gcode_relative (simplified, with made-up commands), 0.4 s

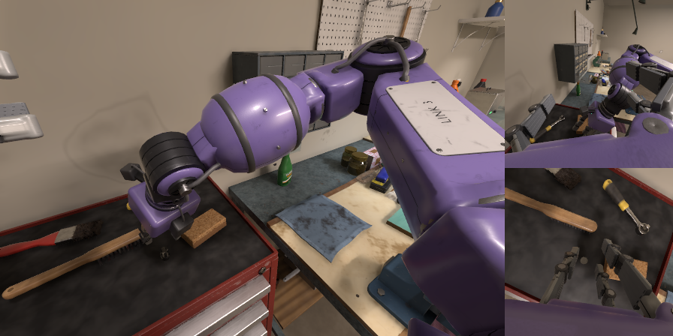R 565 -64 88, 50 14 -85, 28 -96 1, 40. L 524 30 380, 23 -97 -7, -93 -24 26, 128. Camera 171 -50 440, 72 -48 -50, -55 -84 0

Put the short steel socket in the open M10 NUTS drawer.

T1 G91 G1 X0.9 Y5.4 Z-13.6 A-5.5 B-1.1 C9.1 S39.5
